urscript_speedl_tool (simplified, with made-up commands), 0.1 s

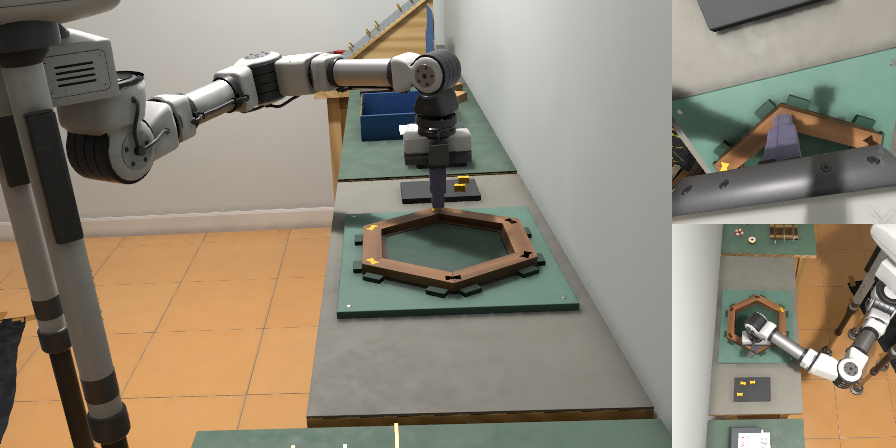R 147 457 1207, 0 100 0, 100 0 -4, 0. Camera 1327, -3 38 93, 100 7 0

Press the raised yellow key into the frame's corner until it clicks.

speedl(in_tool([0.000, 0.000, 0.039, 0.00, 0.00, 0.00]), a=5)
rq_move(255)
